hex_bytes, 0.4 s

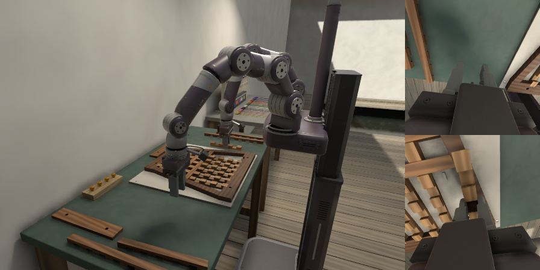R 135 490 1245, 4 99 12, 38 -12 92, 21. L -77 437 705, 0 100 0, 39 -1 92, 34. Base. Camera 566, 0 33 94, 100 -1 0

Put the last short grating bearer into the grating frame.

7F88087FF800800800FF87F98077F9800800800A23695990801
